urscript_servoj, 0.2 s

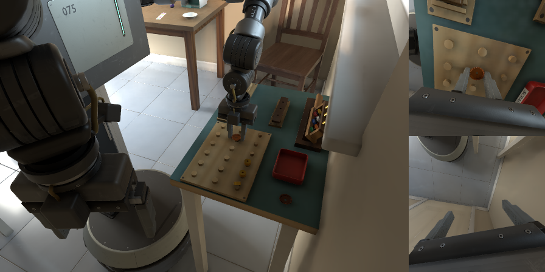R joints 132 46 -126 110 -77 25 -150, 480 -370 272, 0 0 -100, 88 47 0, 110. L joints 92 17 -117 107 -64 -6 92, 462 139 23, 0 0 -100, 100 7 0, 32. Torso joints 687. Camera 696 -455 588, -39 64 -66, 88 48 -5
servoj([2.3023, 0.8102, -2.2034, 1.9259, -1.3407, 0.4280, -2.6182]) # right
rq_move(0) # right
servoj([1.6086, 0.3049, -2.0465, 1.8678, -1.1126, -0.1001, 1.6065]) # left
rq_move(180) # left
set_torso([0.687])

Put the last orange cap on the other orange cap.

servoj([1.6083, 0.3045, -2.0466, 1.8665, -1.1126, -0.0996, 1.6058]) # left
rq_move(254) # left
